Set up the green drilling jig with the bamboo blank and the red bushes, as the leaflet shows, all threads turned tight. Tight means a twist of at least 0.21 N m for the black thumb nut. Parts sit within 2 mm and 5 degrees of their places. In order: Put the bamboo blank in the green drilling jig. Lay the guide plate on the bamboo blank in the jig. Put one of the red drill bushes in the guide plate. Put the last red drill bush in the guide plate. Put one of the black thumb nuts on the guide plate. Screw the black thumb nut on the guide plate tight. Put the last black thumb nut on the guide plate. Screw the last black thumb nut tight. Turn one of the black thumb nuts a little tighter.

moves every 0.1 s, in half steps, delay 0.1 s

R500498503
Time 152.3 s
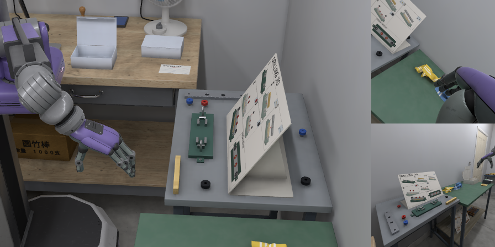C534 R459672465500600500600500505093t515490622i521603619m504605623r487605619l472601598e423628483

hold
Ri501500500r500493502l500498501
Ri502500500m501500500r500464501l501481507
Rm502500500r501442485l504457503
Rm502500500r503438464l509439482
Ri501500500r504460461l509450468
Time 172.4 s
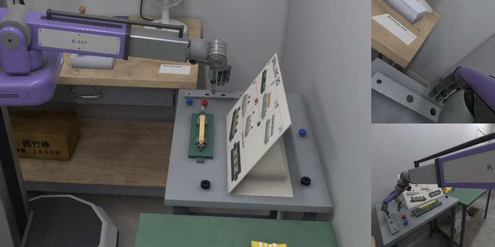C534 R531732660500600500516500599044t515518622i521577623m504578623r488580620l472581607e505678630

R502522513t500499500
hold
hold
hold
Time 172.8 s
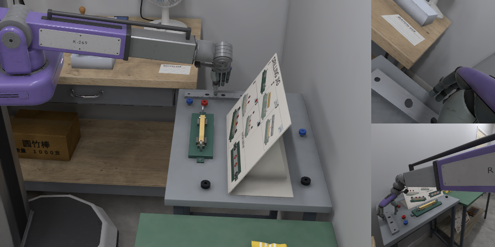C534 R532737664500600500505500600048t515516622i521579623m504579623r488580620l472581607e510682634

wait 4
R498496497500498500500
hold
hold
hold
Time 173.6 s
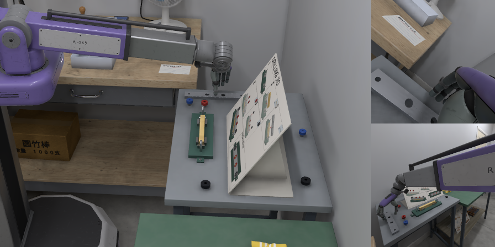C534 R532736663500600500504500600048t515516622i521579623m504579623r488580620l472581607e510682633

R498510501
R498522501502502499500t500501500i500498500m500498500r500498500l501498500
R498528501t500502500i500499500m500499500r500496500l501497501
R497526500t500509499i500495500m500498500
R497524500t500502500i500498500m500498500l500499500
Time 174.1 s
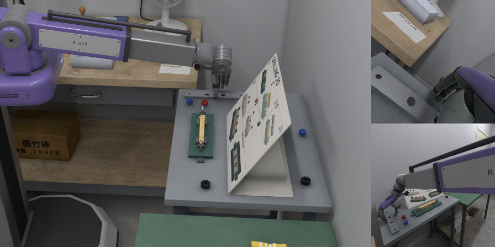C534 R532740664500600500505500600046t515517622i521578623m504578623r488578620l473579607e509685633

R499518498t500504499i500497500
R499508498t501511497i500493499m500495499
Rt500499500i500501500m500499500
Rt500498501i500500501m500499500r500498500l500499500
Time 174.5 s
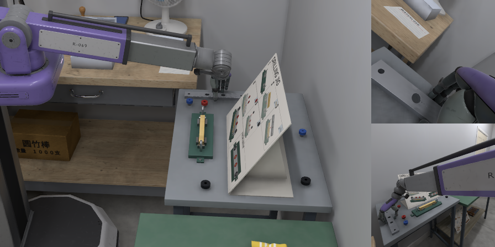C534 R532744664500600500505500600036t515523621i521574623m504576623r488576620l473578607e510689633

Rt499495502i500503501m500497501r500494500l500495501
Rm500496500
Ri500500499m500495500r500494500l500495500
Rt500498500m500495500r500494500l500495500
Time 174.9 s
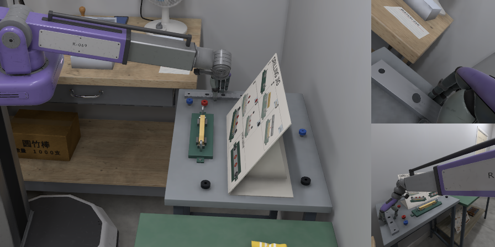C534 R532744664500600500505500600036t515522622i521575624m504572623r488571620l472574608e509688634

Rm500495500r500499500l500496500
R499500498500500500500m500495500l500494500
Rt500508499i500497500m500499499r500498499l500498500
Rt501517496i500492499m500497498r500497499
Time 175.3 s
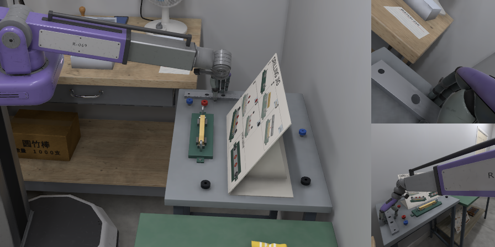C534 R532744664500600500505500600036t515521622i521574623m504568623r488569620l472569608e509688634

Rt502524493i499488499m500495498r500496499
Rm500493498
Ri500491499m500490498r500496499l500499500
Rm500490497
